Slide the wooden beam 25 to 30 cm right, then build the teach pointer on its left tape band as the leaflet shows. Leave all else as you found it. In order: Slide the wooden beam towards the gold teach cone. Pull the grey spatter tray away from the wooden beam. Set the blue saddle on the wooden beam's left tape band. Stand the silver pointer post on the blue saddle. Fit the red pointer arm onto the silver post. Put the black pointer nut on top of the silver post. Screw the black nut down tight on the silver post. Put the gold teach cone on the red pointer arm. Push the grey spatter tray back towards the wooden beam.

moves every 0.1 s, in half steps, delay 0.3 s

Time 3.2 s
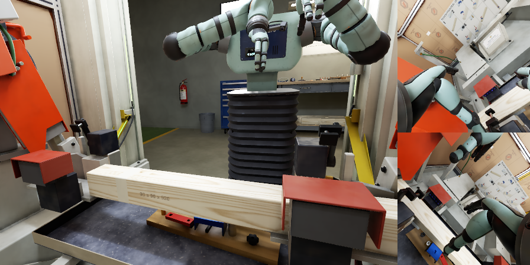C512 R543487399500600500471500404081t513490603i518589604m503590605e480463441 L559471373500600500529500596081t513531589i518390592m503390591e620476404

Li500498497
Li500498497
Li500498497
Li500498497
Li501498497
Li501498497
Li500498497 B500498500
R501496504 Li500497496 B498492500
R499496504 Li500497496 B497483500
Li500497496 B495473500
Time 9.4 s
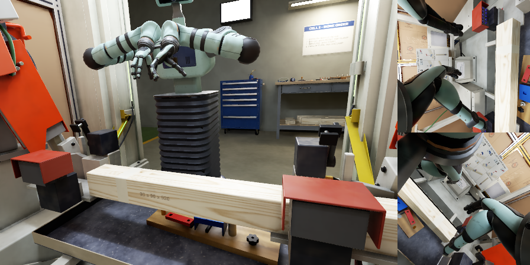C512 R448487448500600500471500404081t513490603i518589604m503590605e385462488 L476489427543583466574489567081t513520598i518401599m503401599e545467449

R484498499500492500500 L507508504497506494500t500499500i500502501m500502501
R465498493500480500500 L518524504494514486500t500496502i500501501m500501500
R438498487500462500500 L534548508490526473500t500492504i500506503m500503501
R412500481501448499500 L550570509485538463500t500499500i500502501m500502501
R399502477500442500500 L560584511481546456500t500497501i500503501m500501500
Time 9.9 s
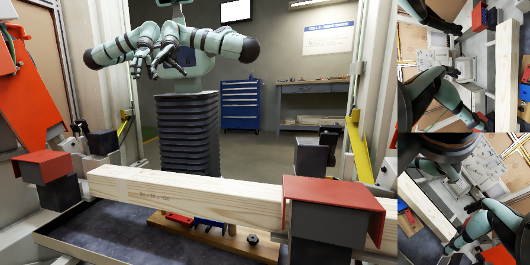C512 R446487447500600500476500403081t513490603i518589604m503590605e382467492 L477490427544582463576488564081t513520598i517401598m503401600e547469450

R402502477499442501500 L562590511480550452500t500488503i500509503m500505501
R426500484497456500500 L559590508481552448500t500500501i500502501m500502502
R455498489497474500500e488514524 L555586501478552445500t500495501i500504501m500502501
R480498495499488501500 L547582495475552442500t500506498i500496499m500498501e521488507
L538578490474554438500t500497501i500499500m500501500
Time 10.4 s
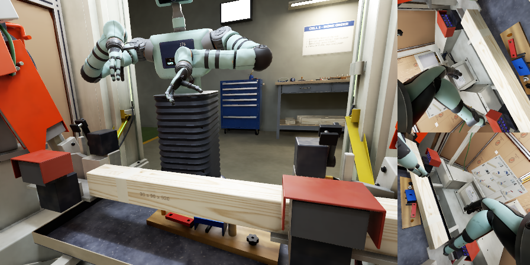C512 R422488441500600501524501403081t513490603i518589604m503590605e367477510 L492512428550554432586464535081t512510602i517409602m503405601e563474458

R500496503 L527574484474556435500t500487503i500506502m500504501
L520570480472558434500t500501500i500499500m500501501
L514566474470560431500t500507498
L511562472471558430500e462496479
L508554472472554434500e457494478
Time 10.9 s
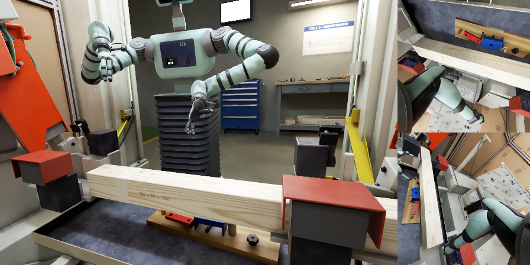C512 R418488440500600500532500405081t513490603i518589604m503590605e367478511 L501533424524509403563422509081t512506604i517411603m503407602e565473458

L507544473475546445500e463498483
L505530483484532462500
L504516490491518477500
L501506496497508489500
L500500500499504496500
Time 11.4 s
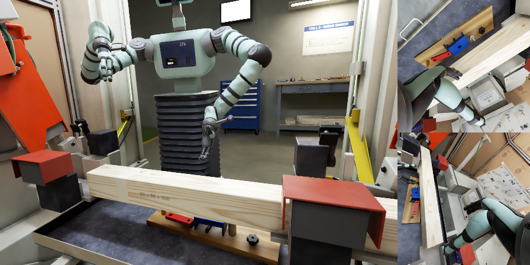C512 R418488440500600500532500405081t513490603i518589604m503590605e367478511 L502548416472483406513402514081t512515601i517406601m503405603e556473454

hold
hold
R501498501
R501508501e489494497 L500506503e514520508
R500524500e474492495 L500524503501498499500e534548517
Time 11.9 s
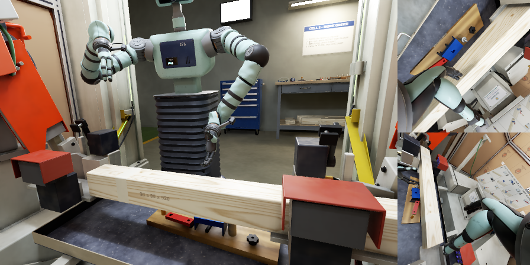C512 R418488440500600500532500405081t513490603i518589604m503590605e367478511 L502550415464483408506402516081t512515601i517406601m503405603e555473454

R500538500501500499500e467504490 L501540504503500500500e541570518
R499548499e469514489 L501548501e538578518
R499552499e473520490 L501552501500500500500e531582519
R499546501501500499500e477522489 L500546503e526574517
R500538506e480524486 L500538503e521564510
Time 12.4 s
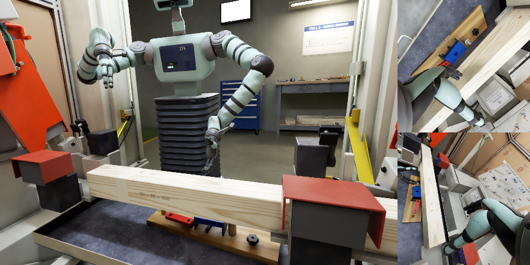C512 R418497439500600501532501405081t513490603i518589604m503590605e361479510 L502559416464484408506401514081t512515601i517406601m503405603e563487458

R501534504e483526483 L500534503e520560505
R501536501e484526482 L501536501e518562507
R499534501e484526482 L501534501e520562508
R499532501e484524482 L500532500e520562508
R501532504e484520482 L500530500e520566514
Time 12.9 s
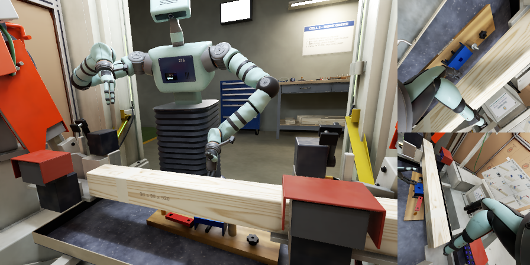C512 R418510439501600501532501405081t513490603i518589604m503590605e355485507 L502572416465485408506401514081t512515601i517406601m503405603e569505461

R501524504499500501500e484516482 L499524501e523564517
R500510503e484508482 L500512500496500501500e523556517
R500496503e490494490 L500498500e516534518
Re497492497 Le504512513
hold
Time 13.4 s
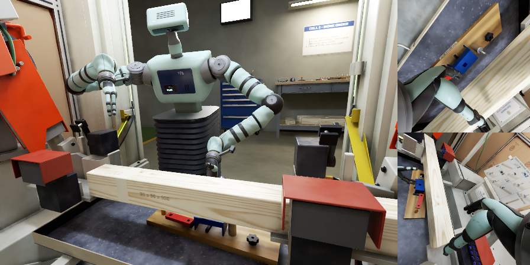C512 R418517440500600501532501405081t513490603i518589604m503590605e350489502 L502580416464484408506401515081t512515601i517406601m503405603e576522464

L500500503
R500502500500500500500
L499500496
L494502483
L490502473499502501500
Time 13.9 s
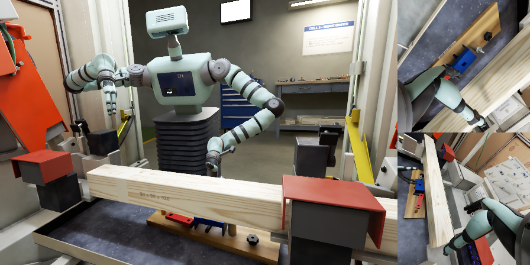C512 R418517440500600500532500405081t513490603i518589604m503590605e350488502 L502579415465483408506401516081t512515601i517406601m503405603e577523466

R500498503 L493500482
L497498494500500500500
hold
L500498500
hold
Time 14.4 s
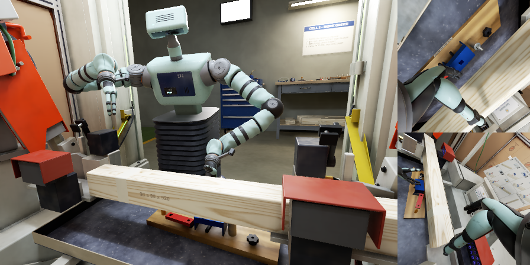C512 R418517440500600500532500405081t513490603i518589604m503590605e349488502 L500579411464482408507402516081t512515601i517406601m503405603e575523464

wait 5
L500498500
hold
L501498501
hold
hold
L499498499494504503500
L497502494489508506500
L497506489479514510500
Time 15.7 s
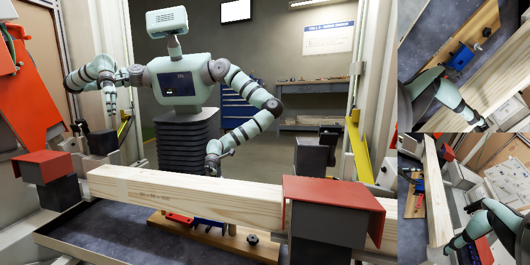C512 R418517440500600500532500405081t513490603i518589604m503590605e349488502 L501580411464482408507402516081t512515601i517406601m503405603e575523464

L497508483469520514500
L495512476461526520500
L491512472462528522500
L485508466475520514500
L485502463486510506500
